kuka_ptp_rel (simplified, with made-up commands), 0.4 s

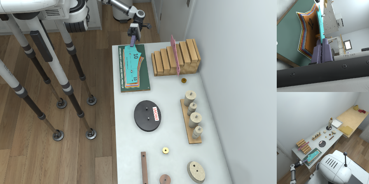R joints -92 84 115 114 21 77 27, 515 23 56, -28 -95 -14, -18 -9 98, 1. Torso joints 614. Base. Camera 463 -881 1010, 5 52 -85, 100 -9 1

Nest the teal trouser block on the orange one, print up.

PTP_REL {A1 0.02, A2 -0.04, A3 0.02, A4 -0.08, A5 -0.03, A6 0.12, A7 0.04}
GRIP(12.8)
